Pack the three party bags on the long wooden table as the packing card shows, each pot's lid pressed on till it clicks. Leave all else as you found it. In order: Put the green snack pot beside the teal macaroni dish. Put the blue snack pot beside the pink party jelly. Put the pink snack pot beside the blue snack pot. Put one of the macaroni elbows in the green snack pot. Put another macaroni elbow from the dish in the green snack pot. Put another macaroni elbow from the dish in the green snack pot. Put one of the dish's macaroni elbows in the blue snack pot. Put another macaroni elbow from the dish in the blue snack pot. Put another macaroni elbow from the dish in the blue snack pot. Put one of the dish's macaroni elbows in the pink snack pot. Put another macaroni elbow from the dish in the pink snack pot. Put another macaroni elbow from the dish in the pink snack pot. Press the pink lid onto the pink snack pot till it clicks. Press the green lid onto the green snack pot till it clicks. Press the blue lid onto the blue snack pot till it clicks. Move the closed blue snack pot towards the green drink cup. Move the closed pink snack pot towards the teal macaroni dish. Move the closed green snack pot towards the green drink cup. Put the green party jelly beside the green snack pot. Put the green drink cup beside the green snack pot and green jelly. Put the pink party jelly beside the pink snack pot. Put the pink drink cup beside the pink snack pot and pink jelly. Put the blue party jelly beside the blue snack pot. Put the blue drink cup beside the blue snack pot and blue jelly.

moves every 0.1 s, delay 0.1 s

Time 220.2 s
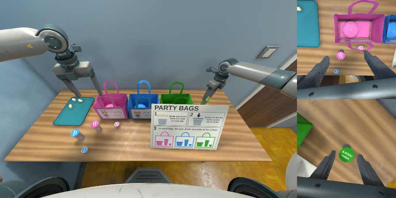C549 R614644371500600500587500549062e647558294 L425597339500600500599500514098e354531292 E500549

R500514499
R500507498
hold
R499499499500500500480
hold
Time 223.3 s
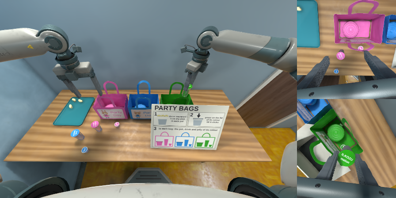C549 R562604358500600500572500570046e632540309 L425597339500600500599500514098e354531291 E500549

hold
hold
hold
R501511499
R500524499
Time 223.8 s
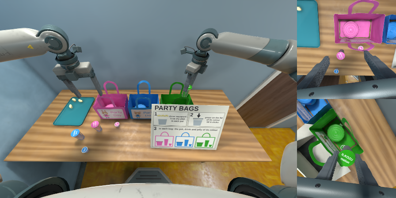C549 R562605358499600500572500570046e632541309 L425598339500600500599500514098e354531292 E500549

R501540499e499519503
R501551500e499523503
R501558499
R500560499
R500559499
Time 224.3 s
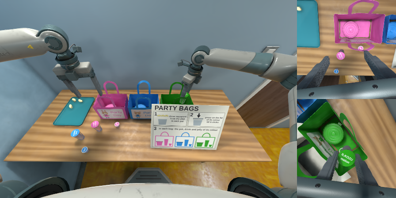C549 R562627358500600500572500570046e632551310 L425597339500600500599500514098e354531292 E500549

R500556499
R501546499
R501535498
R501525499e495511503
R500519498500500499510
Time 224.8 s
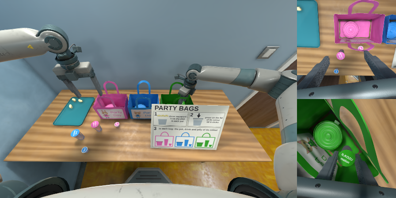C549 R562645358500600500572500570046e631560311 L425597339500600500599500514098e354531292 E500549

R500512499500500499508
hold
hold
hold
hold
R500488499 L510497492
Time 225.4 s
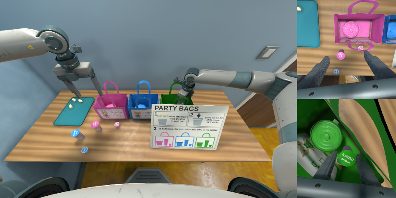C549 R562649358501600500572500570054e630562312 L425598339500600500599500514098e354531292 E500549

R500476499 L521496484
R500458499 L535498474500499500500
R501446499 L544504468500499500460
R501437499 L544521469500499500460
R501433499e502466499 L536540474500499500460e519510527
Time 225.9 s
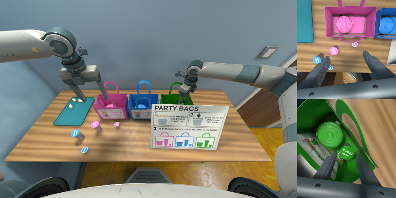C549 R562636359500600500572500570054e631557311 L436598331500600500599500515077e358529296 E500549

R500433499e500465499 L525556481500499499484e515520523
R500433498e498465499 L517563486
R501436495500504500500 L512566489
R504442491500509500500 L509567491
R508456487500515500500 L507567493
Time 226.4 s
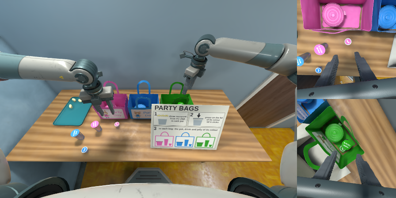C549 R562608358500600500573500568054e632542309 L446622324500600500599500516046e364537305 E500549

R510471483499519500500 L504565496e509540512
R511483482499521500500 L502555497
R511490481499522500500 L501542499
R512495481500523500500 L500525499
R511497480500523500500
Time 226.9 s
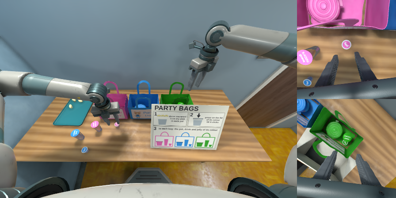C549 R566598351500600500589500545054e636536304 L447646323500600500599500516046e367552310 E500549

R511499480500523500500 L500503499500500500500
R511499480500522500500
R511499481500522500500e512497486 L500499499
R511499481500522500500
R511499481500522500500
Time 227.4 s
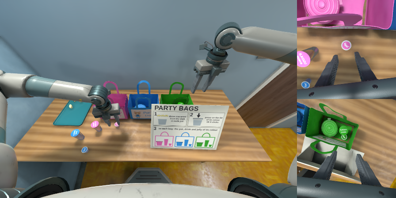C549 R571598344500600501599500513054e642536298 L447648323500600500599500516046e367554310 E500549

R511499481500522500500
R509499484500518500500
R507499488500514500500
R504499492500508500500
hold
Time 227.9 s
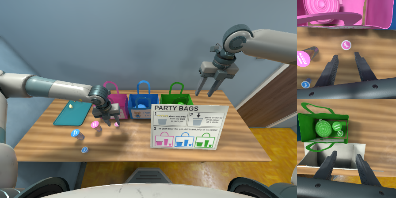C549 R575598338500600501599500486054e646536292 L447648323500600500599500516046e367554311 E500549

hold
hold
L500507508
L500516515
L500525515
L500530509
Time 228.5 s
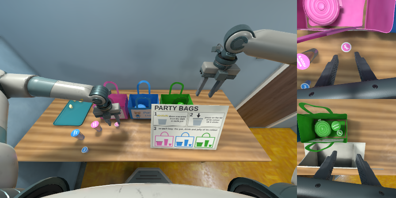C549 R575597337500600501599500485054e647536292 L447650325500600500599500516046e368556311 E500549

L500529503
L499524499501500500500
L499515499
hold
hold
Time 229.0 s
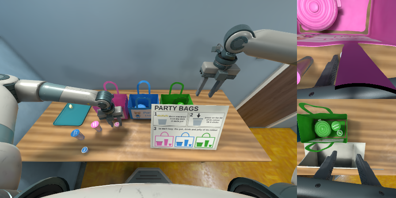C549 R575598337500600501599500485054e647536291 L447661327500600500599500516046e369562312 E500549

L500500499500500500481
hold
hold
hold
L500497499
L500487499500500500495e499489501
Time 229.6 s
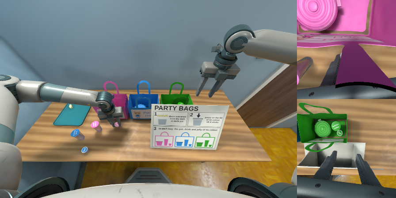C549 R575598337500600501599500485054e647536292 L447662328500600500599500516031e369563312 E500549

L500474499
L500457499
L500443499
L500434499
L500431499e495457494
